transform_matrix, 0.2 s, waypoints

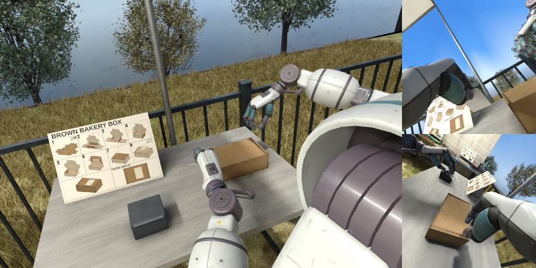R 791 -133 169, 4 17 -98, 24 96 17, 14, tips 22 41 153, 30 75 154, 6 76 154. L 668 191 170, 86 -5 -50, -50 3 -86, 0, tips 21 -50 152, 29 -65 155, 6 -67 154. Base. Camera -52 454 722, 82 -30 -49, -40 -91 -10
right matrix: -0.970 0.239 0.039 0.791 0.243 0.955 0.170 -0.133 0.003 0.175 -0.985 0.169; gripper: 0.014; thumb: 0.022 0.041 0.153; index: 0.030 0.075 0.154; middle: 0.006 0.076 0.154
left matrix: -0.059 -0.502 0.863 0.668 -0.998 0.028 -0.051 0.191 0.001 -0.865 -0.502 0.170; gripper: 0.000; thumb: 0.021 -0.050 0.152; index: 0.029 -0.065 0.155; middle: 0.006 -0.067 0.154
base: 0.000 0.000 0.000

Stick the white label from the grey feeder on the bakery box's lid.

right matrix: -0.970 0.239 0.040 0.791 0.243 0.955 0.172 -0.133 0.003 0.176 -0.984 0.169
left matrix: -0.064 -0.502 0.862 0.690 -0.998 0.030 -0.057 0.140 0.002 -0.864 -0.503 0.171; thumb: 0.024 -0.061 0.149; index: 0.029 -0.054 0.151; middle: 0.006 -0.064 0.153
